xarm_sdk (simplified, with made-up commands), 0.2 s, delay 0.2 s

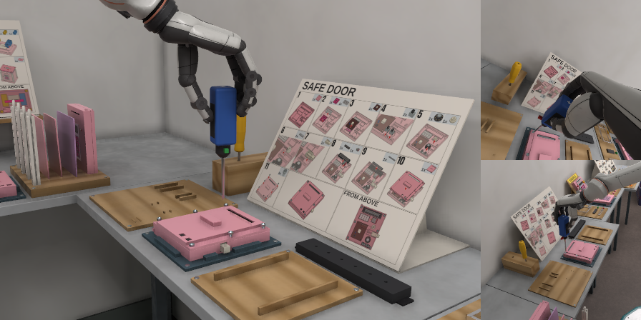R 337 -540 220, 9 -18 -98, 35 -91 20, 37, tips 22 38 176, 30 96 177, 6 96 178, -18 91 173, -40 94 155. Base. Camera -609 -557 362, 97 -2 -25, -2 -100 1
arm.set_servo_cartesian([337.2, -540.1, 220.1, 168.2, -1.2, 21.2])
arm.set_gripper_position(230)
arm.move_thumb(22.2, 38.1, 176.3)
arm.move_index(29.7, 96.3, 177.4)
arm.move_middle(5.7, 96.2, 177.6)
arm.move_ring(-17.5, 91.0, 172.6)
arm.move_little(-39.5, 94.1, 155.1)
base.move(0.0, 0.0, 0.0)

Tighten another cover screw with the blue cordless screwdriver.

arm.set_servo_cartesian([337.7, -544.2, 214.8, 168.2, -1.2, 21.2])
arm.set_gripper_position(135)
arm.move_thumb(22.2, 66.1, 168.2)
arm.move_index(29.1, 78.4, 172.4)
arm.move_middle(6.2, 85.7, 174.0)
arm.move_little(-39.4, 94.0, 155.0)
base.move(-0.1, 0.0, 0.0)
